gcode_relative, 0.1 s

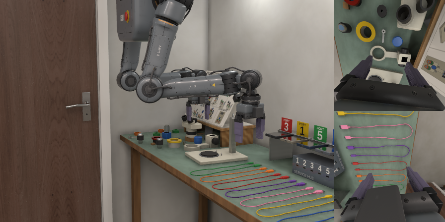R 269 -379 194, 0 0 -100, -96 -27 0, 94. L 345 255 155, 0 -1 -100, 100 6 0, 90. Base. Camera -492 -1664 528, 33 93 -16, 94 -33 0

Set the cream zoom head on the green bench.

T2 G91 G1 X3.3 Y22.3 Z5.9 A0.0 B0.0 C0.7 S90.0
